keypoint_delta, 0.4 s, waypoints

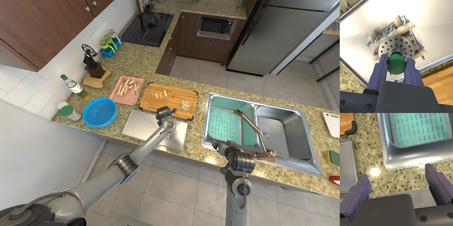R 292 653 137, 13 87 48, 97 0 -26, 94. L -33 787 293, 0 100 0, -55 0 84, 30. Base. Head 15 63. Camera 1815, 0 89 45, 100 0 0

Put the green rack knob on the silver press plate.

R500500500 L500504500509500494491500506 B500500500
